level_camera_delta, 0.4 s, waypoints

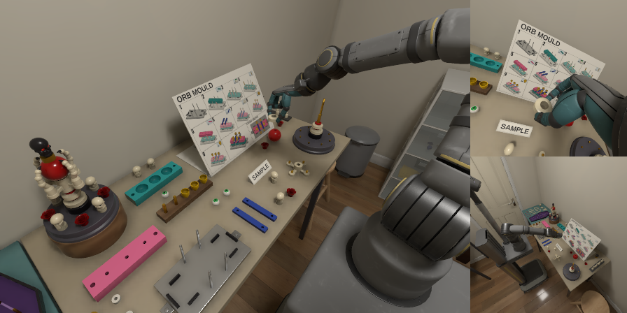R 120 364 629, -26 95 -17, -54 0 84, 15, tips 13 21 104, 13 59 105, 6 38 53. Base. Camera 1400, 0 64 77, 100 0 0

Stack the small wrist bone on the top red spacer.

R615500603501535499485t501510498i502489498m500500500 B500500500
